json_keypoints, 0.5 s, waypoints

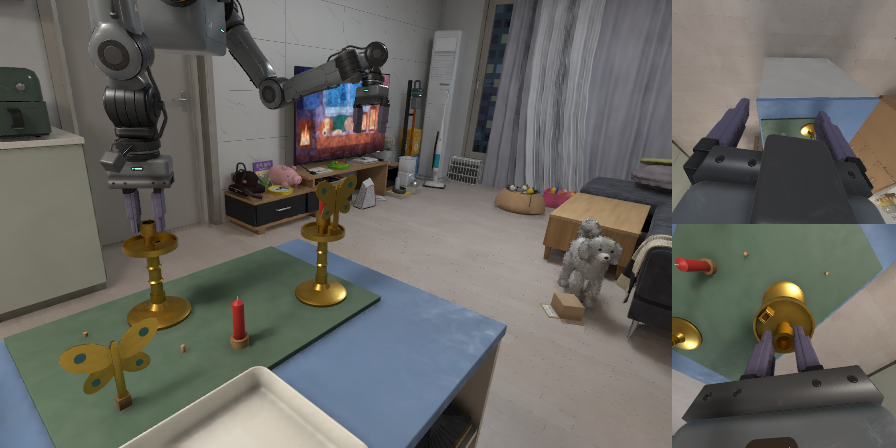R 78 -543 202, 0 0 -100, -99 -17 0, 29. L 536 -19 332, -2 -17 -98, 61 -78 12, 94. Base. Camera 379 -1208 456, 6 94 -34, 100 -4 5
{"right": {"points": [77.8, -543.1, 321.6, 101.9, -538.9, 201.5, 53.3, -547.4, 201.6]}, "left": {"points": [539.1, 1.9, 449.9, 571.0, -63.4, 338.7, 501.3, 25.8, 324.8]}, "base": [0.0, 0.0, 0.000]}

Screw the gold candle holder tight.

{"right": {"points": [78.0, -544.4, 320.5, 88.5, -561.3, 200.5, 67.1, -527.1, 200.6]}, "left": {"points": [539.0, 1.8, 450.0, 570.9, -63.5, 338.7, 501.3, 25.7, 324.9]}}
